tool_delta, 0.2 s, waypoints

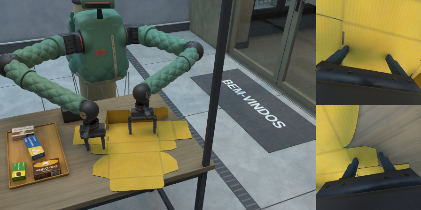R -268 1021 1221, 7 100 1, -99 7 -11, 62. L -55 1020 1348, 2 99 -14, -99 0 -11, 109. Base. Camera 1036, 1 54 84, 100 -2 0

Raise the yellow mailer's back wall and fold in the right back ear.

R499492504501500500498 L498500513502499501501 B500500500
